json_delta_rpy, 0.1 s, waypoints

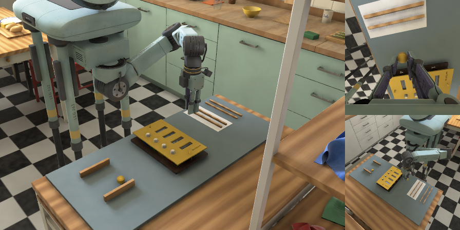R 550 140 111, -1 1 -100, 98 -19 -1, 24. Base. Camera 1330 -679 770, -62 58 -53, 67 74 1

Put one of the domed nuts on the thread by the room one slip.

{"arm": {"position": {"x": 47.4, "y": -49.8, "z": 0.0}, "rotation": {"roll": -0.2, "pitch": -0.7, "yaw": 6.5}, "grip": 0.12}, "base": {"forward": 0.4, "left": -0.4, "turn_left": 0.0}}
